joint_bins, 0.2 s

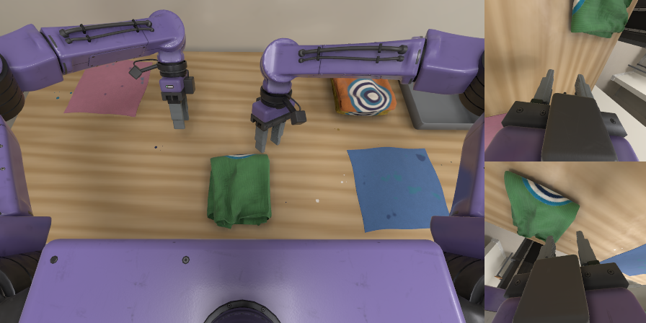R joints 102 28 66 100 -34 -92 53, 402 -68 118, -36 4 -93, 56 -79 -25, 43. L joints 101 30 61 79 -19 -112 -13, 472 169 119, -50 0 -86, -86 1 50, 44. Torso joints 741. Base. Head 0 66. Camera 109 0 654, 41 0 -91, 0 -100 0

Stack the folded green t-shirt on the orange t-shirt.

121 123 132 110 140 113 101 118 124 119 126 121 138 124 130 119 128 128 128 128 128 128
